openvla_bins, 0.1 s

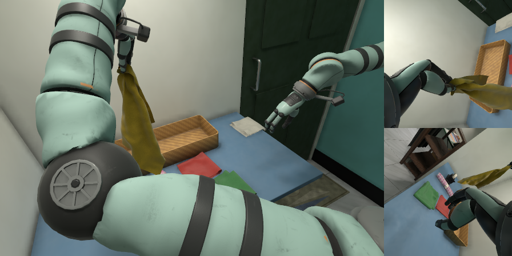R 273 -2 639, -5 72 69, -92 23 -31, 41, tips 13 13 104, 18 66 105, 3 65 105. L -161 -147 483, -22 71 67, -8 67 -74, 0, tips 12 -32 105, 17 -41 105, 3 -39 106. Base. Camera 1370, -8 -83 -56

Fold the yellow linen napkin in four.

127 128 128 128 128 128 129 128 128 128 128 128 128 128 128 128 127 128 128 128 128 128 0 128 128 128 128 128 128 128 128 128 128 128 128
